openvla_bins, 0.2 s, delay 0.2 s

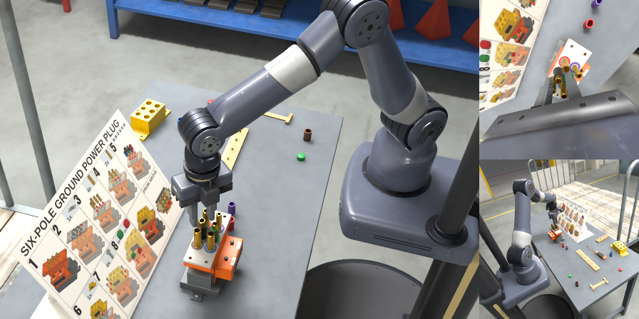R -76 116 1205, -4 74 68, 87 -31 38, 27. Base. Camera 1893, 4 -74 -68

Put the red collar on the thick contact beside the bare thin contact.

141 112 150 128 128 128 89 128 128 128
